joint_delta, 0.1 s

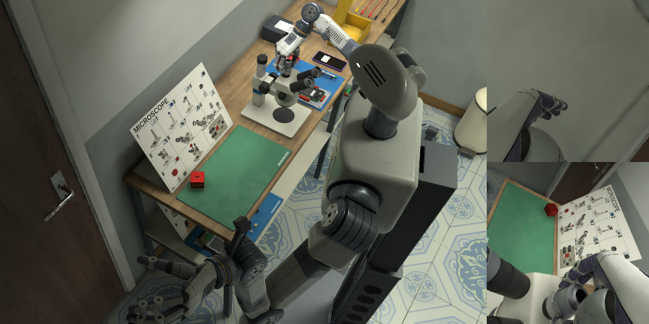R joints -15 55 42 86 89 -97 -70, 359 -579 1071, 0 0 -100, 64 77 0, 31, tips 14 22 124, 24 69 125, 6 68 125, -10 40 63, -21 39 57. L joints 25 20 35 142 -14 -63 82, 416 523 1480, 95 27 17, 31 -88 -35, 96, tips 15 12 123, 21 -106 124, 4 -106 125, -13 -107 122, -28 -104 102. Torso joints 861. Base. Camera 187 784 2241, 14 -59 -79, -96 -27 4

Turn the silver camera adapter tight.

R449419578625375599770485t502515497i499492498m499495498r500500498l500501499 L500499499499498501500500 B500500500
